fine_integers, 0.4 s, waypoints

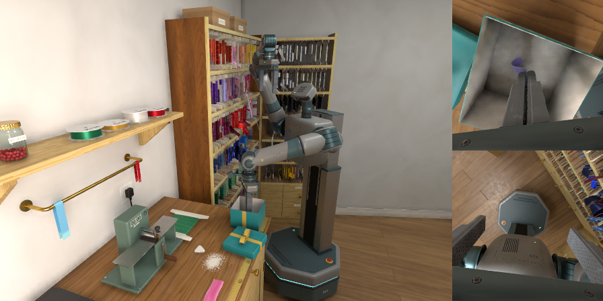R 351 2 564, 0 0 -100, 0 -100 0, 128. L 674 378 52, 0 0 -100, -28 -96 0, 2. Camera 1212 1344 727, -38 -87 -32, -91 41 -2
35091,197,56377,31407,-14,-12,12800,67355,37834,5197,-31054,4493,-30,151

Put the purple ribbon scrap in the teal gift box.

35081,249,56370,31414,-15,0,12800,67388,37911,4488,-31044,4495,-98,1335
